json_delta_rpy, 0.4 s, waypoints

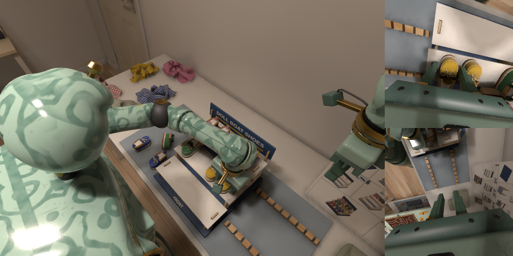R 504 -311 410, 0 0 -100, 100 0 0, 23. L 425 -109 144, 0 9 -100, -1 100 9, 51. Base. Camera 145 -281 799, 42 50 -76, 75 -66 -2

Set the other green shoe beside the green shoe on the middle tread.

{"right": {"position": {"x": 0.1, "y": 0.1, "z": 0.1}}, "left": {"position": {"x": 0.3, "y": -0.4, "z": 5.1}}}
